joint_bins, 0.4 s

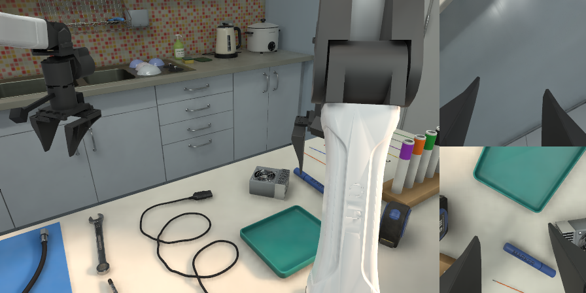R joints 0 28 72 83 89 3, 399 -294 114, -4 2 -100, 4 100 1, 75. L joints 3 25 78 78 92 -2, 398 294 104, -1 4 -100, 8 100 4, 70. Camera -135 -246 412, 87 24 -43, 26 -97 -3

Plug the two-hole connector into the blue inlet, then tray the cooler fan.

127 141 111 134 123 174 255 152 119 144 106 122 123 214
